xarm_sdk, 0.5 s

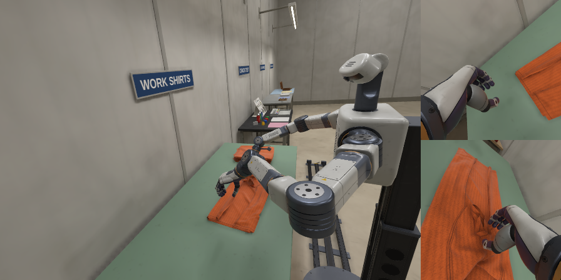R 617 -252 78, 2 4 -100, 34 94 4, 40, tips 15 20 124, 21 74 125, 4 74 125, -12 75 122, -28 77 110. L 528 298 273, 9 0 -100, -99 -5 -9, 30, tips 15 -24 124, 21 -69 125, 4 -69 126, -13 -70 121, -28 -72 109. Base. Camera 175 948 795, 51 -79 -33, -86 -51 -11
right.set_servo_cartesian([617.4, -252.0, 78.1, 177.5, 0.1, 160.2])
right.set_gripper_position(351)
right.move_thumb(15.4, 19.6, 124.1)
right.move_index(20.7, 74.4, 125.1)
right.move_middle(3.8, 74.1, 125.1)
right.move_ring(-12.3, 75.0, 122.0)
right.move_little(-27.9, 77.2, 109.6)
left.set_servo_cartesian([528.2, 298.0, 272.9, -174.9, 0.0, -87.1])
left.set_gripper_position(268)
left.move_thumb(15.1, -24.0, 124.4)
left.move_index(20.5, -69.3, 125.0)
left.move_middle(4.1, -69.3, 125.5)
left.move_ring(-12.8, -70.0, 121.2)
left.move_little(-27.7, -72.1, 109.2)
base.move(0.0, 0.0, 0.0)

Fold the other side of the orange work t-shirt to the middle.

right.set_servo_cartesian([617.9, -250.7, 49.5, 177.1, 0.0, 161.8])
right.set_gripper_position(354)
right.move_thumb(15.5, 19.3, 124.1)
right.move_index(20.6, 74.6, 125.2)
right.move_middle(3.8, 73.3, 124.5)
right.move_ring(-12.3, 75.4, 121.9)
right.move_little(-27.8, 77.1, 109.6)
left.set_gripper_position(267)
left.move_thumb(15.1, -24.1, 124.4)
left.move_index(20.5, -69.4, 125.0)
left.move_middle(4.1, -69.1, 125.5)
left.move_ring(-12.9, -70.1, 121.2)
base.move(0.0, -0.1, 0.0)
